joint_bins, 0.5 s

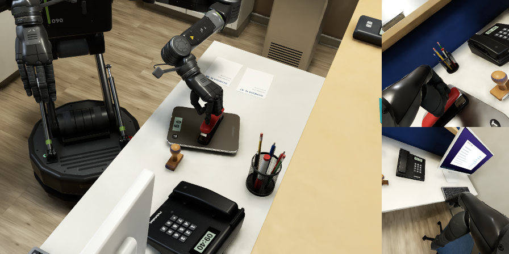R joints 114 29 -67 98 -111 103 -118, 551 -95 283, 0 0 -100, 100 0 0, 96, tips 15 -12 123, 21 106 124, 4 106 125, -13 107 122, -28 104 102. L joints 97 60 -89 114 30 -81 93, 601 321 94, 33 9 -94, -80 -50 -33, 0, tips 21 -44 80, 18 -47 124, 6 -44 74, -10 -40 67, -22 -38 59. Torso joints 154. Camera 1393 -68 948, -65 28 -71, 32 94 7

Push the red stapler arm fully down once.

128 128 128 128 128 128 128 255 128 128 128 128 128 128 128 128 128 128 128 128 128 128 128 120 127 126 126 120 132 134 0 128 128 128 128 128 128 128 128 128 128 128 128 128 128 128 128
